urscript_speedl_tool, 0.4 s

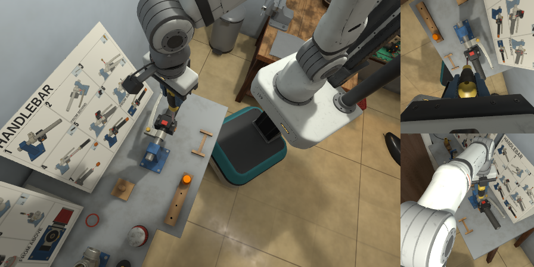R -7 463 287, 6 100 5, -77 1 63, 31. Camera 745, 12 92 38, 99 -13 0

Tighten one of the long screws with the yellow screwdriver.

speedl(in_tool([0.001, 0.001, 0.001, -0.12, -0.01, -2.21]), a=5)
rq_move(255)
